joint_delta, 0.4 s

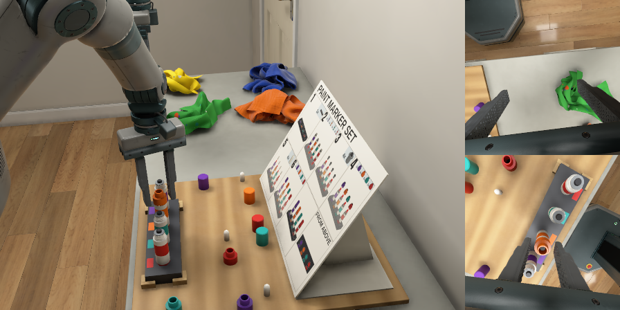R joints 138 8 -135 121 -51 44 150, 461 -40 115, 0 0 -100, -96 -27 0, 44. L joints 116 68 -87 117 -68 109 -127, 456 397 243, 0 0 -100, 0 100 0, 128. Torso joints 583. Camera 496 -974 746, 12 86 -50, 99 -16 -4

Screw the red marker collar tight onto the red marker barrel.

R467548566495452577249500
